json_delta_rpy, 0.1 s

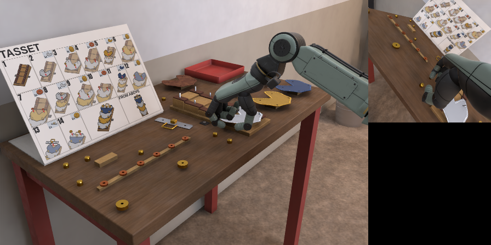R 495 128 835, 0 0 -100, 88 48 0, 12, tips 22 34 129, 23 78 130, 8 52 90, -13 48 79. Base. Camera -92 782 1277, 69 -58 -43, -65 -76 -1

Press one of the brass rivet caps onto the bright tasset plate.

{"arm": {"position": {"x": -1.0, "y": 1.4, "z": -7.2}, "rotation": {"roll": 0.2, "pitch": 0.2, "yaw": 0.3}}}
